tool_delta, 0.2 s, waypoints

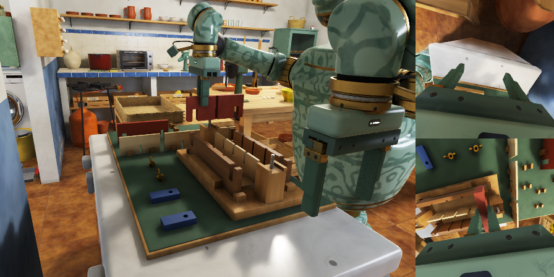R -9 149 771, 0 100 1, -41 -1 91, 13. L 178 181 315, 1 100 0, -91 1 -42, 88. Base. Camera 347, 1 32 95, 100 -4 0

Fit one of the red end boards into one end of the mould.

R502494523501500500487 L499500500 B500500500
